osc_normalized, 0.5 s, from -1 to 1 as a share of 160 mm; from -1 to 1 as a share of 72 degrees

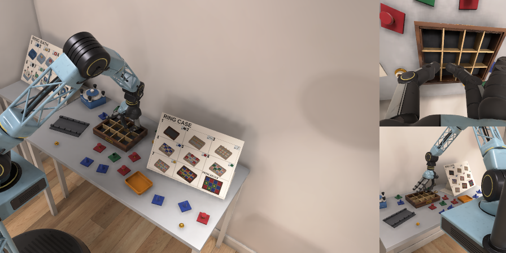R 705 -59 882, -1 13 -99, -2 99 13, 12, tips 0 -19 176, 30 122 159, 0 17 178, -30 122 160. Camera -209 -905 1987, 67 35 -65, 54 -83 11

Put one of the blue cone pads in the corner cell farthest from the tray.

[0.039, 0.219, 0.138, -0.008, 0.007, 0.069, 0.58, 0.000, -0.065, 0.000, 0.000, 0.000, 0.000, 0.000, 0.066, 0.000, 0.000, 0.008, -0.008]
